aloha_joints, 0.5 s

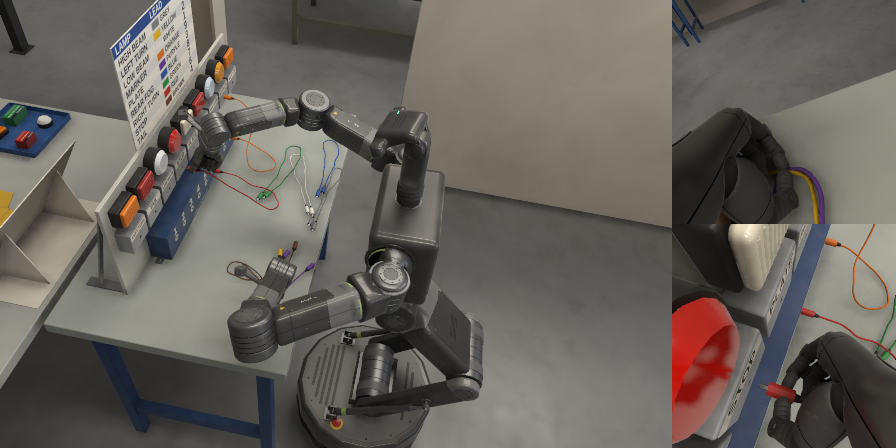R joints 105 21 -97 65 -101 88 -33, 659 -143 183, 42 41 -81, -1 -89 -45, 2, tips 18 34 106, 18 58 107, 7 45 63, -10 43 55, -22 42 50. L joints 98 41 -123 129 -119 104 14, 372 265 -4, 34 3 -94, 9 -100 0, 0, tips 18 -38 106, 19 -51 108, 7 -45 62, -10 -43 56, -22 -42 51. Torso joints 279. Base. Camera 72 984 1299, 8 -68 -73, -98 -20 8
[1.710, 0.711, -2.154, 2.250, -2.085, 1.819, 0.248, 0.00, 0.018, -0.038, 0.106, 0.019, -0.051, 0.108, 0.007, -0.045, 0.062, -0.010, -0.043, 0.056, -0.022, -0.042, 0.051, 1.840, 0.364, -1.686, 1.133, -1.762, 1.528, -0.571, 0.02, 0.018, 0.034, 0.106, 0.018, 0.058, 0.107, 0.007, 0.045, 0.063, -0.010, 0.043, 0.055, -0.022, 0.042, 0.050, 0.279, 0.000, 0.000, 0.000]

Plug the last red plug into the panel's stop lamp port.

[1.708, 0.712, -2.156, 2.247, -2.090, 1.814, 0.246, 0.00, 0.021, -0.062, 0.089, 0.024, -0.029, 0.089, 0.007, -0.045, 0.063, -0.010, -0.042, 0.056, -0.021, -0.041, 0.051, 1.832, 0.323, -1.685, 1.042, -1.764, 1.514, -0.617, 0.00, 0.019, 0.041, 0.102, 0.019, 0.051, 0.104, 0.007, 0.045, 0.063, -0.010, 0.043, 0.056, -0.022, 0.041, 0.051, 0.279, 0.000, 0.000, 0.000]
